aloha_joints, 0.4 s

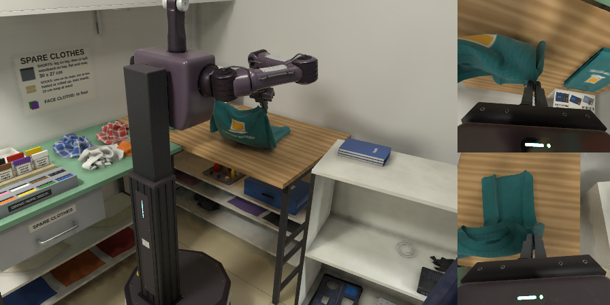R joints 101 41 -97 117 -74 -20 155, 517 -106 1065, 49 8 -87, 17 -98 0, 4. L joints 7 7 -14 133 -11 -112 34, 466 168 1066, 49 9 -87, -17 98 0, 4. Torso joints 789. Base. Camera -953 -1073 1661, 70 57 -43, 63 -77 2
[0.126, 0.117, -0.241, 2.330, -0.193, -1.950, 0.597, 0.04, 1.766, 0.716, -1.688, 2.047, -1.297, -0.349, 2.698, 0.04, 0.789, 0.000, 0.000, 0.000]

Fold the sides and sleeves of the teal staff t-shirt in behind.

[0.099, 0.130, -0.248, 2.341, -0.193, -1.937, 0.610, 0.00, 1.755, 0.728, -1.693, 2.067, -1.294, -0.360, 2.703, 0.06, 0.789, 0.000, 0.000, 0.000]
